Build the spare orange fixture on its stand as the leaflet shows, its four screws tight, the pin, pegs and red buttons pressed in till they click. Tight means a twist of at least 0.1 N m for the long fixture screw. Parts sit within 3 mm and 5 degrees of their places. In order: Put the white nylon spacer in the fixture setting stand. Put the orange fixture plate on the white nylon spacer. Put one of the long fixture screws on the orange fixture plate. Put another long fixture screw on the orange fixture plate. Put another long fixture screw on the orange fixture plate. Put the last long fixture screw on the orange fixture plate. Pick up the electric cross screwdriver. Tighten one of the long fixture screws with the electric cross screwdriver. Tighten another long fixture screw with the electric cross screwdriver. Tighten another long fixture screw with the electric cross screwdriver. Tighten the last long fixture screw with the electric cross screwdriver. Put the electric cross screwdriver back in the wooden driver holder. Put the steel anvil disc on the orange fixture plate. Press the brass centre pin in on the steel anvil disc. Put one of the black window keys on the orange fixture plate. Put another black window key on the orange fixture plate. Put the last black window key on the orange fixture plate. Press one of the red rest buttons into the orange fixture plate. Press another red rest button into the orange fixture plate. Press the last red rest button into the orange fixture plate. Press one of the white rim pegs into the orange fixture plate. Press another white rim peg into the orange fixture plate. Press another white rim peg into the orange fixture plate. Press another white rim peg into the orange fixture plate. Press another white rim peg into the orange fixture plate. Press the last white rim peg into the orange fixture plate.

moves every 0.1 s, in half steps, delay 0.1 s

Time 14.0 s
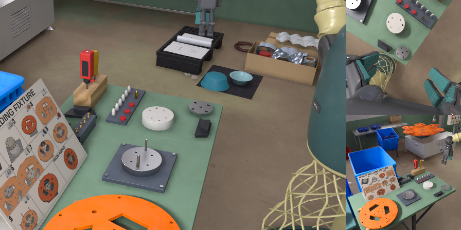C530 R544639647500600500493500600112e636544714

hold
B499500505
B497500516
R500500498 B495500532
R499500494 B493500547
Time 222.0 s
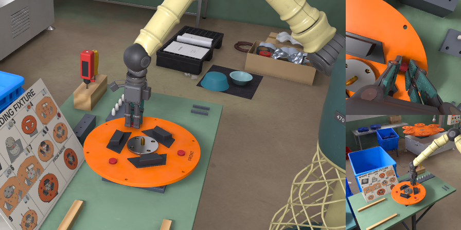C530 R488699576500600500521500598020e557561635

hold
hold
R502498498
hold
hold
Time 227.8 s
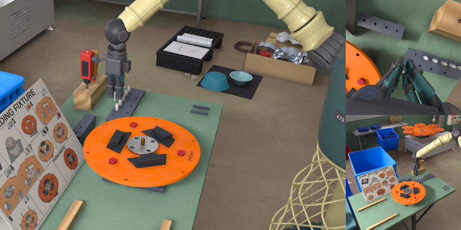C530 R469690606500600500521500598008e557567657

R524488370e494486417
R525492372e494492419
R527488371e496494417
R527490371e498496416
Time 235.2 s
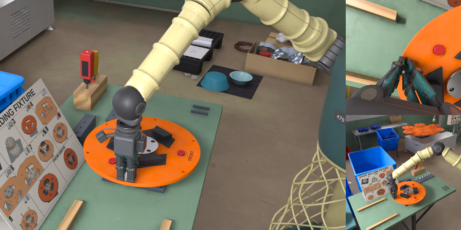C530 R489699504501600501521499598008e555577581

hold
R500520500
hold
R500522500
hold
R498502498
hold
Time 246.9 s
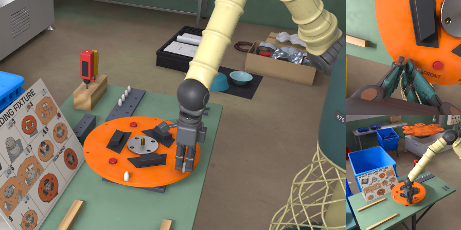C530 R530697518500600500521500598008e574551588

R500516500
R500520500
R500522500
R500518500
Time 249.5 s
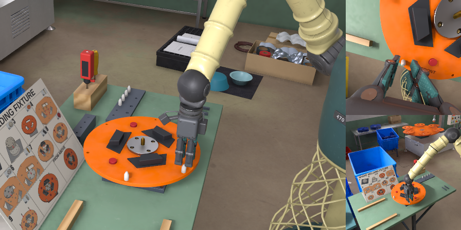C530 R530688518500600500521500598029e577548591

R447480610e482488594
R436500629500500500500e474498596
R436510627e475506592
R438516626e475512590
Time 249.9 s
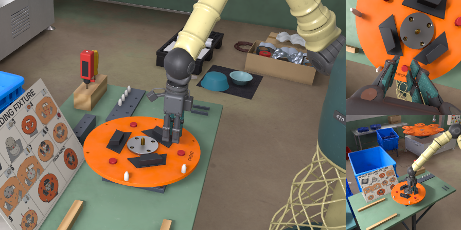C530 R518684542500600499521501598029e574545609

R438516626e478514587
R435516631e478516587
R437516631e480518586
R438514628e484522584
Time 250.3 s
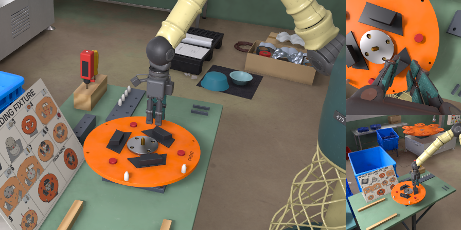C530 R506688567501600499521501598029e569548630

R438516626e485526581
R438516626e487530579
R439516622e488530576
R439516622e490534574
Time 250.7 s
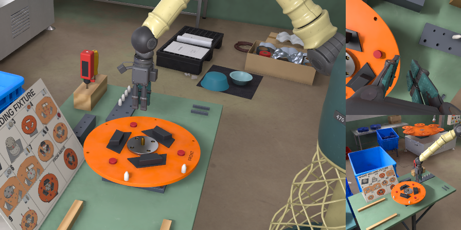C530 R493691595501600499521501598029e566554649

R439514622e491536570
R439518622e490540568
R444522615e489542560
R450532599e486544548
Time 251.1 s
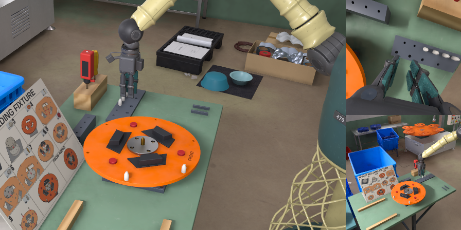C530 R478696626501600499521501598029e563563666

R460538579e483542533
R474542551e481534516
R487538525e483526506
R496530509
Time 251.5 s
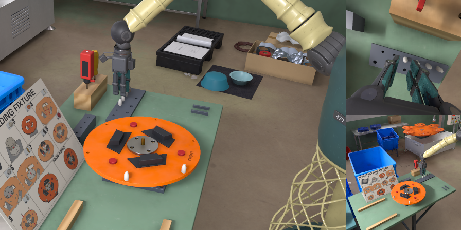C530 R470704641501600499521500598029e560572675

R498520502
R500510498
R500504498
hold
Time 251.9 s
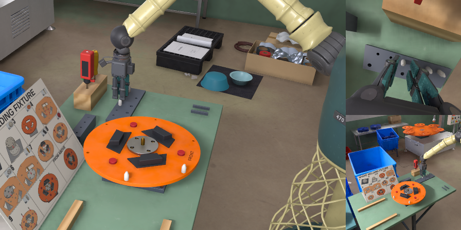C530 R470709642500600500521500598029e558575675

hold
R502512498
R502528498
R502536498
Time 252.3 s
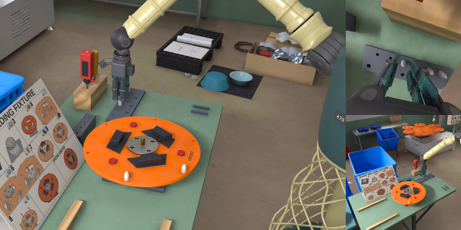C530 R470711642500600500521500598029e557575674

R502532498
R502518498
hold
hold
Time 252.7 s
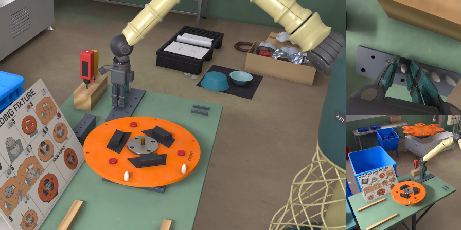C530 R470717641500600500521500598029e554578673

R502498500500500500471
hold
hold
hold
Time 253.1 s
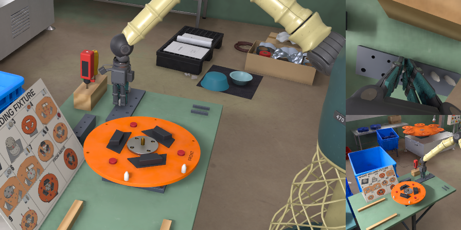C530 R470716641500600500521500598008e554578673

R502496498
R502486498
R502470498
R502450498e519480512
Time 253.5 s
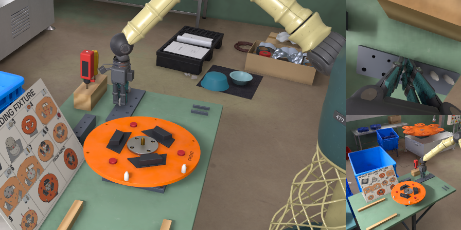C530 R470715641501600500521500598008e555578673

R500438490e520474508
R493442442e506472470
R487452388e486476429
R485464360e478482409
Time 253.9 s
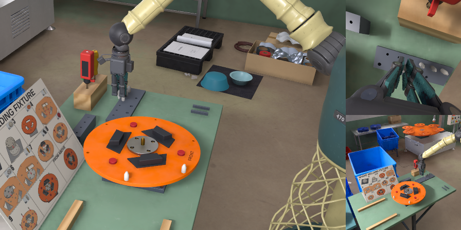C530 R469703633500600499521501598008e558572672

R486466352e477490407
R486468356e478496409
R483470360e480500410
R481472359e483502405
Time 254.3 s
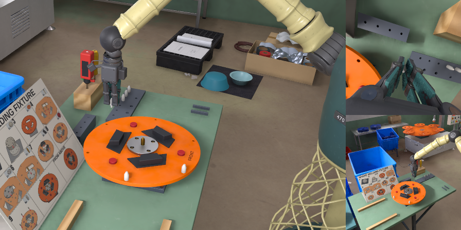C530 R466696605500600501521499598008e553569651

R483472358e485506405
R486470356e487510405
R485472360e489516404
R484474362e491522406
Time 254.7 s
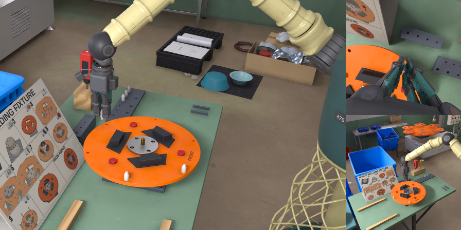C530 R462689569501600501521499598008e549571629

R485478366e492526408
R488490380e492532416
R490504400e490536426
R491522430e490536447
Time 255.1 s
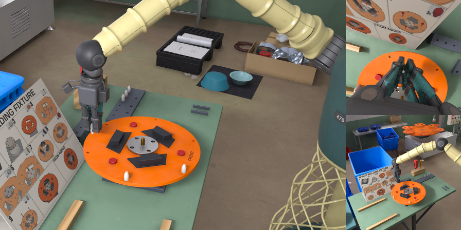C530 R459686544501600500521499598008e547577608

R493532459
R498532482
R501522494
R500512500
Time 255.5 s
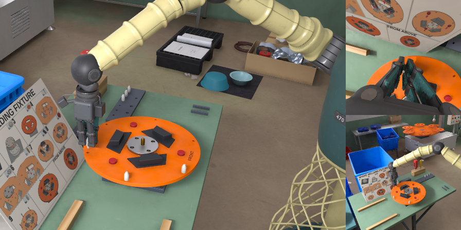C530 R457692533501600500521500598008e545584599

R500506502
hold
R500500500
hold
hold
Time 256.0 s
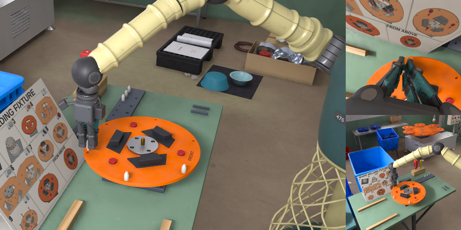C530 R457694533500600500521500598008e545585598

hold
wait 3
R502504498
R499508496
R500510498
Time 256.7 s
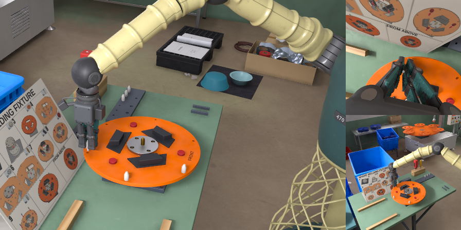C530 R457694533500600500521500598008e544585598

R500510500
R502510500
R502510500
R500512500
